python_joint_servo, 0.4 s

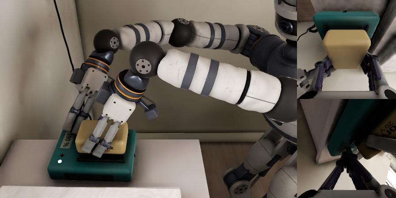R joints 129 6 83 33 -60 -51 17, 700 -1 72, 55 56 -63, -26 82 51, 0. L joints 142 6 69 40 -65 -71 12, 650 69 90, 48 -17 -86, 35 94 1, 73. Torso joints 371. Camera 687 568 566, -24 -76 -61, -95 31 -1
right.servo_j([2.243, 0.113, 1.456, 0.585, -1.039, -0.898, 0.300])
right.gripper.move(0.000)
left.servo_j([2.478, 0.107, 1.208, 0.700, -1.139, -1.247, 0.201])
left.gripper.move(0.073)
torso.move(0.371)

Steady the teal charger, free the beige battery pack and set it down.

right.servo_j([2.218, 0.075, 1.453, 0.528, -1.043, -0.899, 0.273])
left.servo_j([2.514, 0.071, 1.228, 0.580, -1.098, -1.333, 0.126])
left.gripper.move(0.064)
